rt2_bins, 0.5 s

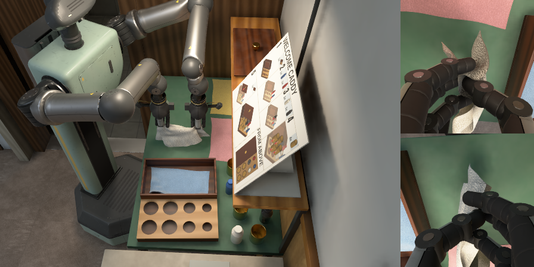R 344 63 952, -1 1 -100, -43 90 1, 0, tips 0 11 138, 23 4 142, 0 20 149, -23 -6 141. L 480 129 949, -1 0 -100, 44 -90 -1, 0, tips 0 3 142, 23 0 143, 0 -15 147, -23 2 143. Base. Camera 908 -696 2065, -28 55 -78, 89 45 0

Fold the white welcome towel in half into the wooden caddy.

0 108 152 112 129 128 121 255 128 128 128 128 128 128 128 128 128 128 128 128 108 154 113 129 126 121 254 128 128 128 128 128 128 128 128 128 128 128 128 128 128 128
